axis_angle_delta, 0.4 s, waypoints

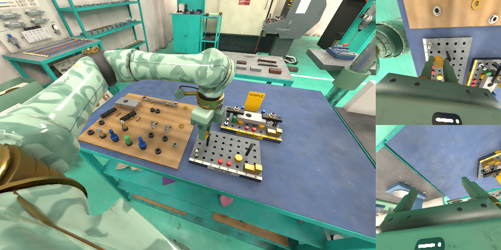R 533 -305 1059, 48 0 -87, 0 100 0, 110. L 438 158 985, -1 1 -100, 100 0 -1, 25. Base. Camera 156 43 1324, 59 38 -71, 54 -84 0

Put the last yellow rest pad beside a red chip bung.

right position: 0.0 0.0 0.0; rotation: 0.70 -0.14 0.70 0.1
left position: 1.5 -3.9 -6.0; rotation: -0.72 -0.69 0.05 0.6; gripper: 0.0
base: 0.0 0.0 0.0
